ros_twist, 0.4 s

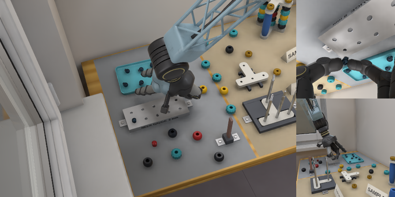R 662 302 823, 36 -15 -92, 51 86 6, 8, tips 0 -18 158, 30 113 166, 0 13 160, -30 113 167. Base. Camera -47 462 1715, 62 -6 -78, -19 -98 -8

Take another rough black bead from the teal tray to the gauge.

twist: {linear: {x: -0.012, y: 0.002, z: -0.016}, angular: {x: -0.02, y: -0.03, z: -0.13}}
gripper: {position: 0.000}
thumb: {thumb_x: 0.000, thumb_y: 0.000, thumb_z: 0.000}
index: {index_x: 0.000, index_y: 0.000, index_z: 0.000}
middle: {middle_x: 0.000, middle_y: 0.000, middle_z: 0.000}
ring: {ring_x: 0.000, ring_y: 0.000, ring_z: 0.000}
cmd_vel: {linear: {x: 0.000, y: 0.000}, angular: {z: 0.000}}
